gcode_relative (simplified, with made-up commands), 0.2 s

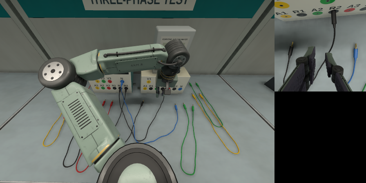R 585 -130 116, 21 -2 -98, -12 -99 -1, 19. Base. Head 0 46. Camera 236 0 487, 70 0 -72, 0 -100 0

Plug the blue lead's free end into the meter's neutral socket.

G91 G1 X-12.2 Y-41.6 Z-8.0 A0.1 B0.0 C-1.2 S19.2
